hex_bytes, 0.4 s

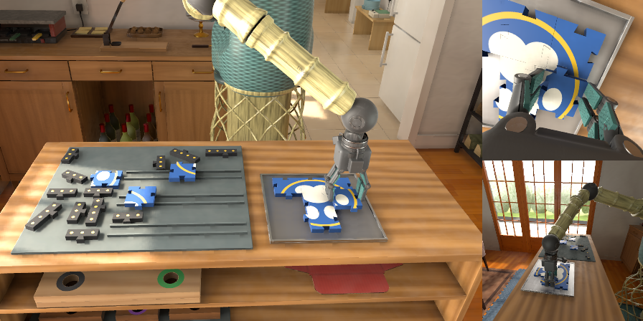R 299 686 935, 0 100 0, 100 0 4, 72. Base. Camera 725, 1 53 85, 100 -2 0

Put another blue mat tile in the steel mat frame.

800800837800800800601800800800
